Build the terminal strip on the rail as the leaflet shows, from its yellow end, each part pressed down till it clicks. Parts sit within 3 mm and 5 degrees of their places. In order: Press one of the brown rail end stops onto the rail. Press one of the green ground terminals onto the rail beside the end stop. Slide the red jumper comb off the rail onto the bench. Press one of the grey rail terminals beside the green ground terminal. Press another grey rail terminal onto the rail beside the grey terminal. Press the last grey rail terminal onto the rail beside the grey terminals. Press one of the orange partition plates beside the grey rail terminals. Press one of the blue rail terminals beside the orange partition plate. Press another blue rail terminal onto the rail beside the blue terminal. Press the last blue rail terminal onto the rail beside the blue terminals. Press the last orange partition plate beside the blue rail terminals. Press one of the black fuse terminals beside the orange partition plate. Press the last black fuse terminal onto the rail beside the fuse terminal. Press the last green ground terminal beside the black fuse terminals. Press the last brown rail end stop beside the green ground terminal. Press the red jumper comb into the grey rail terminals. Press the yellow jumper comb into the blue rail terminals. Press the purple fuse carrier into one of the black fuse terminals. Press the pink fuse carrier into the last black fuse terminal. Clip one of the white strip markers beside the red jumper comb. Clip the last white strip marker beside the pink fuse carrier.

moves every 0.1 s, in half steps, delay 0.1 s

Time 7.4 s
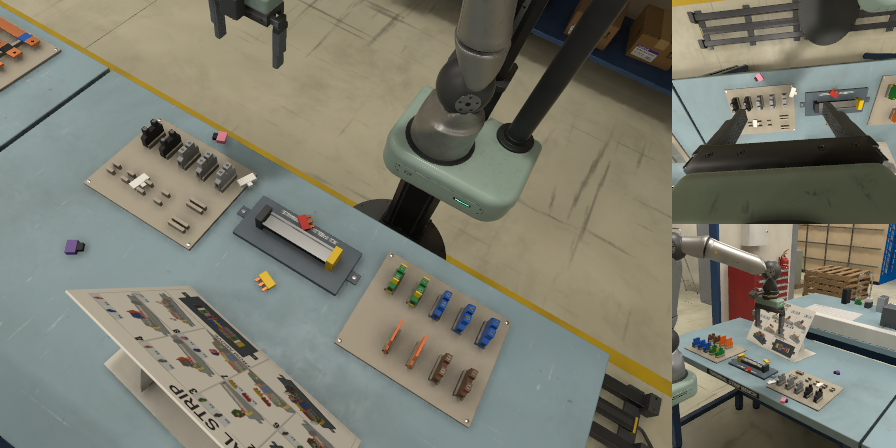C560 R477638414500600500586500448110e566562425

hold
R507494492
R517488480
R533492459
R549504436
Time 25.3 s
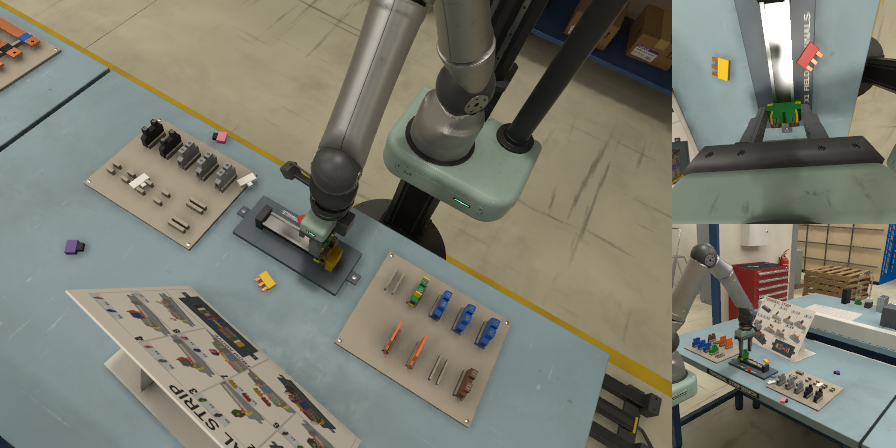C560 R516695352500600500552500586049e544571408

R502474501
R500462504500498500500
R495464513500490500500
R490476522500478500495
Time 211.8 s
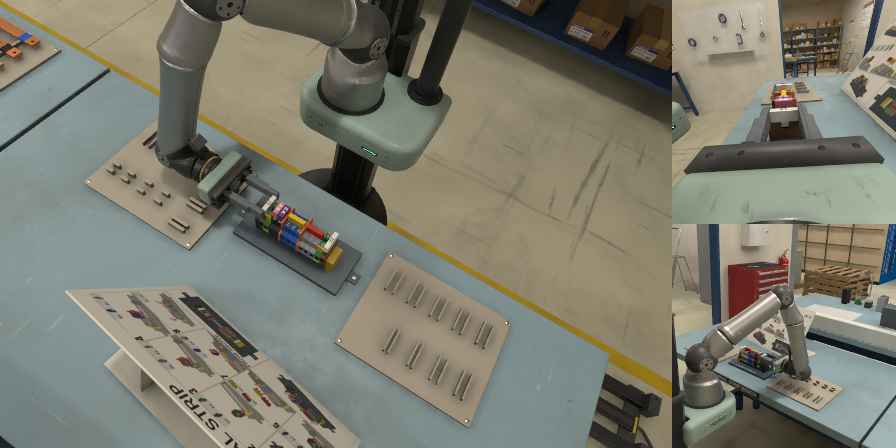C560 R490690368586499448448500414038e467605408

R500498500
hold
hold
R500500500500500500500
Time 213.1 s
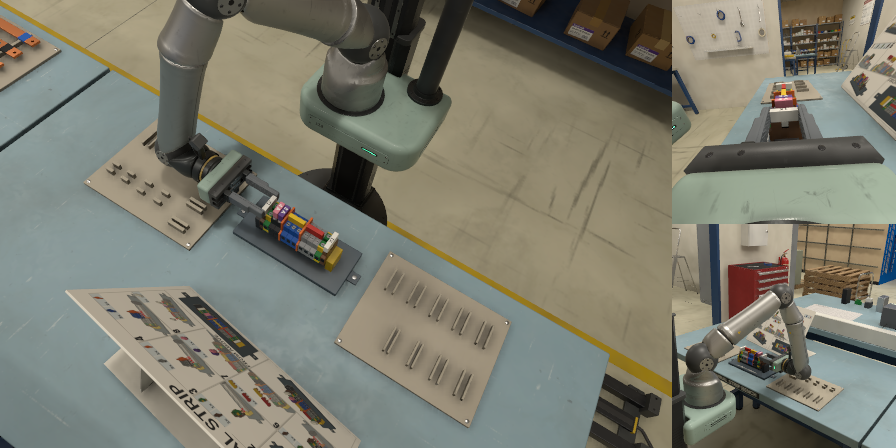C560 R490690368586501448448500414038e468604408

hold
hold
R500496500
R499474502502500501500
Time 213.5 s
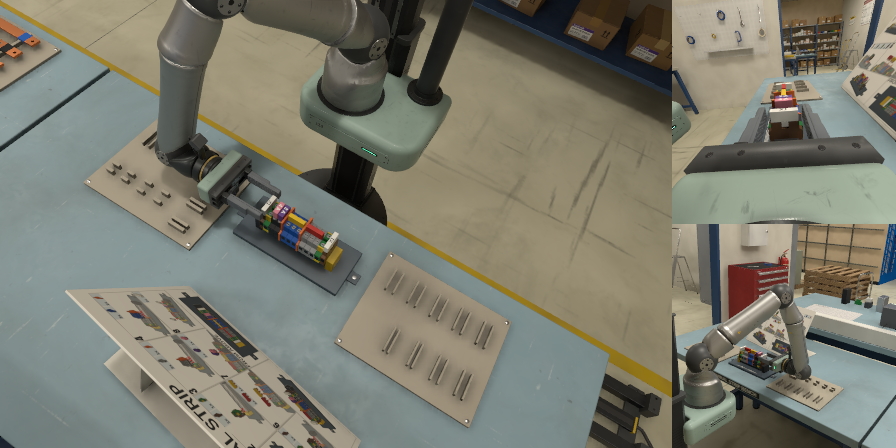C560 R490690368586501448448500414050e468604408

R491452507
R471436518
R454432526e501458557
R458444524e497468552
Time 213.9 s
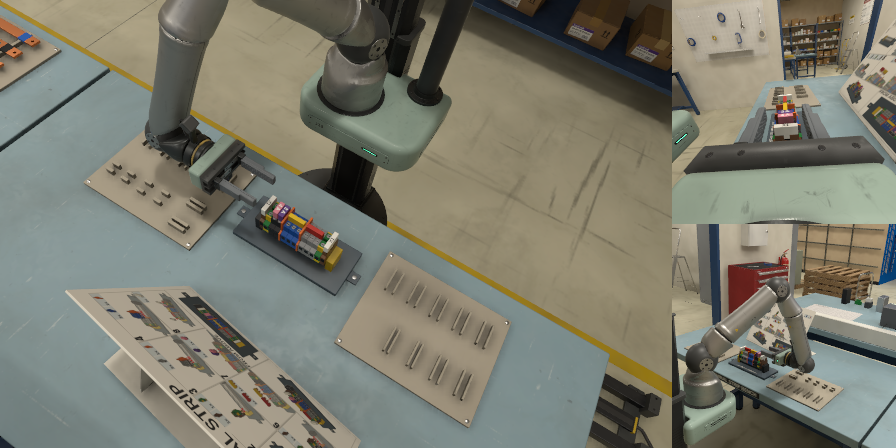C560 R484677371586502448448500414050e471595416

R471464518e500482528
R486482508
hold
hold
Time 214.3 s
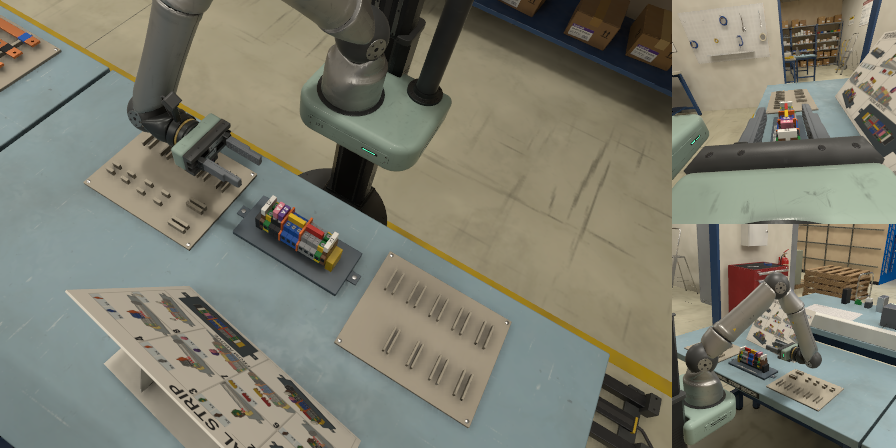C560 R480672374586502448448500414050e471592420

hold
hold
hold
hold
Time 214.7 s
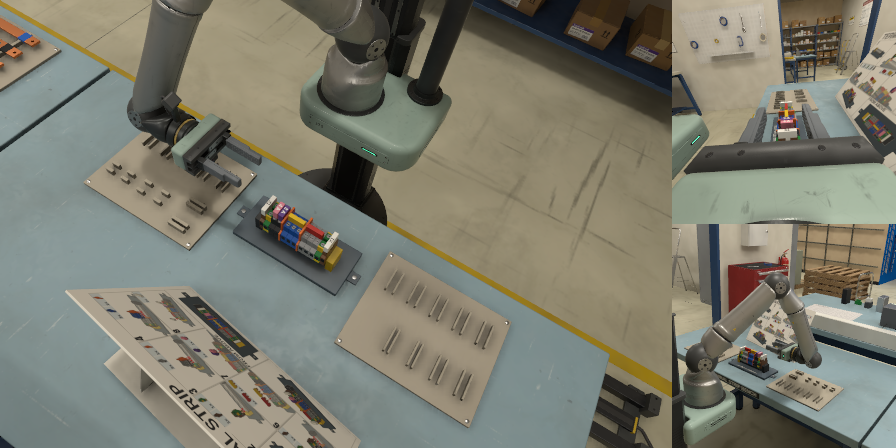C560 R480672374586501448448500414050e471592420

hold
hold
hold
hold
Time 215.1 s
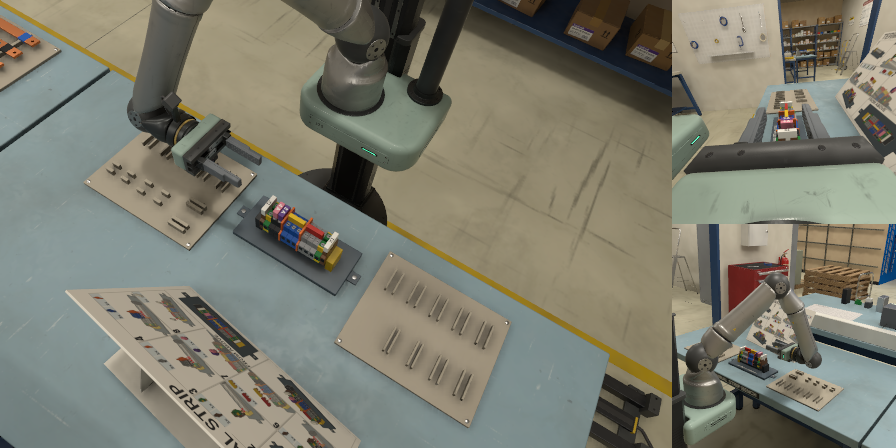C560 R480672374586501448448500414050e471592420

done
